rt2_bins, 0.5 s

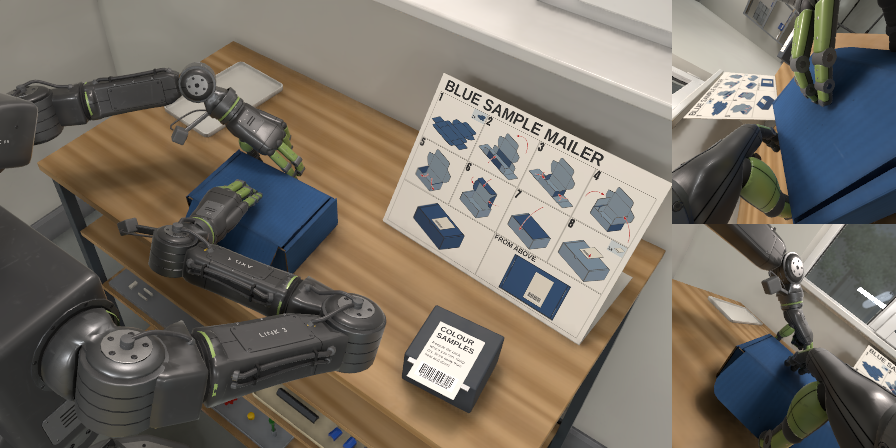R 448 -3 68, 44 13 -89, 86 24 46, 96, tips 16 -8 122, 21 106 124, 4 106 126, -13 107 122, -28 105 102. L 615 27 61, 30 -13 -94, -4 99 -15, 77, tips 15 -1 125, 22 -93 125, 6 -94 125, -10 -41 65, -21 -39 59. Base. Camera -131 -680 999, 54 41 -73, 60 -80 0

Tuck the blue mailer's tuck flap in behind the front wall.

0 127 128 126 131 121 128 0 127 128 129 128 128 128 128 128 128 128 128 128 128 128 128 128 128 128 128 128 128 48 128 128 128 128 128 128 128 128 128 128 128 128 128 128 128 128 128 128
